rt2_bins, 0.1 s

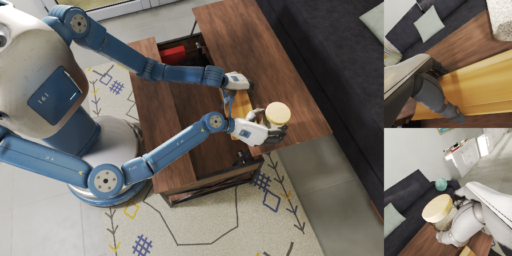R 890 387 829, 29 84 -46, 94 -33 0, 92, tips 21 15 177, 28 130 180, 4 127 178, -17 125 173, -38 127 155. L 687 508 675, 0 1 -100, -57 -82 -1, 135, tips 23 10 177, 29 -144 178, 5 -148 177, -18 -143 173, -39 -142 149. Camera 916 -209 1830, -27 36 -89, 87 49 -7

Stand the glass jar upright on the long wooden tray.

0 128 128 128 128 128 128 110 128 128 128 128 128 128 128 128 128 128 128 128 128 128 128 128 128 128 127 128 130 36 126 127 128 128 127 128 128 128 128 128 128 128 128 128 128
